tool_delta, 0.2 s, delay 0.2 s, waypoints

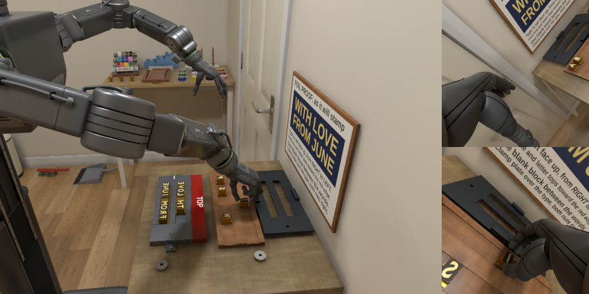R 64 509 674, 0 100 0, 100 0 9, 24, tips 13 21 105, 20 58 105, 5 57 105, -8 34 55, -18 33 50. L -41 342 1031, 0 100 0, -99 0 16, 81, tips 13 10 103, 18 -89 104, 3 -90 105, -11 -90 102, -24 -88 86. Base. Camera 555, 0 47 88, 100 0 0

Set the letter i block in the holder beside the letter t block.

R501499511500500501492t500504500i500496500m500495500r500500499l500500500 L500500500500499498500 B500500500
